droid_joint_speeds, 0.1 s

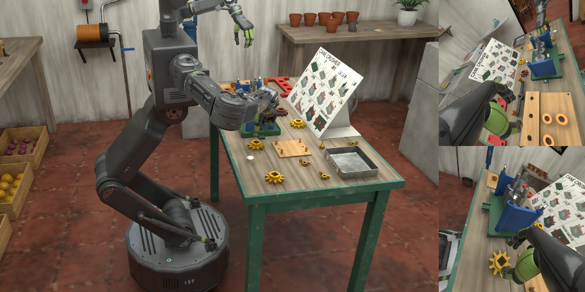R joints 88 85 -103 133 95 -44 -10, 310 -220 880, -15 10 -98, 59 81 -1, 46, tips 15 16 125, 24 77 126, 6 78 126, -9 40 66, -21 39 60. L joints 115 75 -98 95 122 -77 -40, 438 338 1060, -1 0 -100, -47 88 0, 45, tips 15 -17 124, 24 -77 125, 6 -77 125, -10 -40 66, -21 -39 60. Torso joints 380. Base. Camera -231 -1501 1615, 25 83 -50, 96 -29 0

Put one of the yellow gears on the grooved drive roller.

[-0.07, -0.17, 0.02, -0.24, 0.49, -0.12, -0.79, 0.52, 0.000, 0.000, 0.000, 0.000, 0.000, 0.000, 0.000, 0.000, 0.000, 0.000, 0.000, 0.000, 0.000, 0.000, 0.000, 0.00, 0.00, 0.00, 0.00, 0.00, 0.00, 0.00, 0.53, 0.000, 0.000, 0.000, 0.000, 0.000, 0.000, 0.000, 0.000, 0.000, 0.000, 0.000, 0.000, 0.000, 0.000, 0.000, 0.000, 0.000, 0.000, 0.00]
